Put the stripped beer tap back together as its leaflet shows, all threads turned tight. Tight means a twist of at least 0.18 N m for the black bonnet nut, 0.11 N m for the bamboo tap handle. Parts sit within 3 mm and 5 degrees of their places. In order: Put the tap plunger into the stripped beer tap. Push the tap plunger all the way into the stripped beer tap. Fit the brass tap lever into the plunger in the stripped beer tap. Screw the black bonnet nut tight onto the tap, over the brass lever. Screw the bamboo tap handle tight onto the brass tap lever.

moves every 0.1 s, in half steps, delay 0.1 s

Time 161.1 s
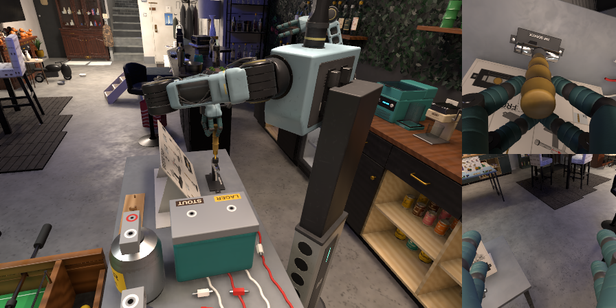C530 R561525601410535525529507596112t519434631i519566631m481566631r481434631e633573560 L483618505500600500528500404020t519518631i519481631m481495627r481506627e453559435

L503500520500646500500
L510500520500646500500e502482527
L513500518500644500500
L518500514500644500500t500487495
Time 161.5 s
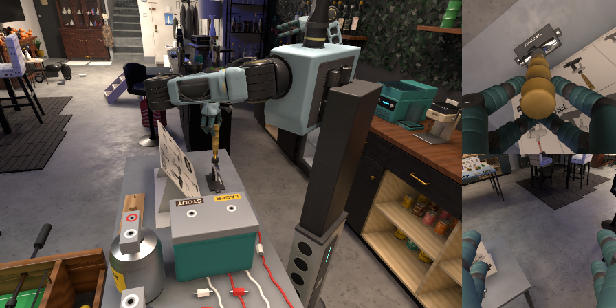C530 R561525601410535525529507596112t519434631i519566631m481566631r481434631e633573560 L484618509500600500445500416020t519518631i519481631m481495627r481506627e453556439

L521500511500644500500
L526500505500646500500
L526500501500646500500
L526500495500646500500e501484515
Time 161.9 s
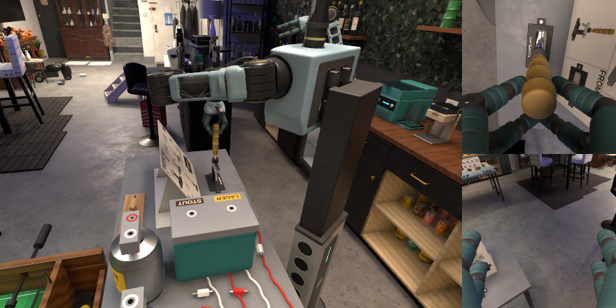C530 R562525601410535525529507596112t519434631i519566631m481566631r481434631e633573560 L487618511500600500401500487020t519518631i519481631m481495627r481506627e454555442

L526500490500644500500
L524500485500644500500
L520500480500644500500
L517500477500644500500
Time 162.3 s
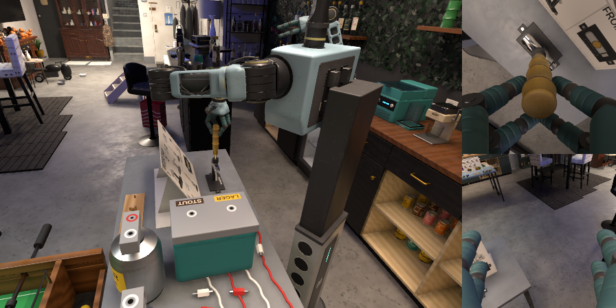C530 R562525601410535525529507596112t519434631i519566631m481566631r481434631e633573560 L491618510500600500425500566020t519518631i519482631m481495627r481506627e454552443

L514500474500644500500
L508500471500644500500t500485495i500522491m500509496r500491496e496486491
L502500471500644500500e496484489
L499500475500620500500e496486489
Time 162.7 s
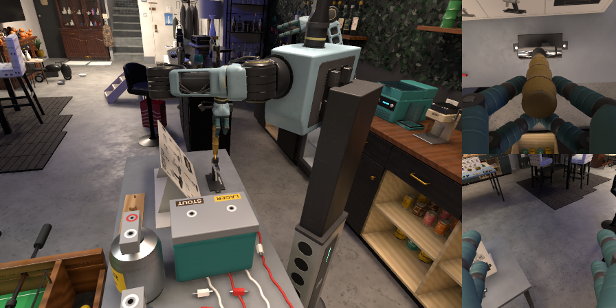C530 R562525601410535525529507596112t519434631i519566631m481566631r481434631e633573560 L493618506500600500501500600020t519518631i519482631m481495627r481506627e453550442

L498500484500574500500e497494493
Lt500492498i500511497m500504498r500496498e499498498
L500498494t500499500i500499500m500500499r500500499
L500498500500476500500t500502500i500498500m500498500r500502500
